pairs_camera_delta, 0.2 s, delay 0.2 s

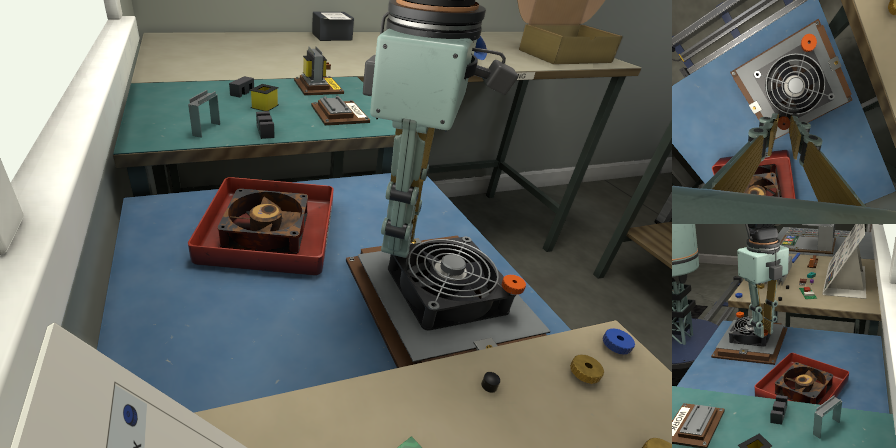R 81 9 563, -5 82 57, -34 52 -78, 23. Camera 413, 6 -82 -57

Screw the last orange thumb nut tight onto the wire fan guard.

position x=-1 y=+0 z=-2 rotation rx=+0.4 ry=-11.7 rz=-7.7 grip=+15
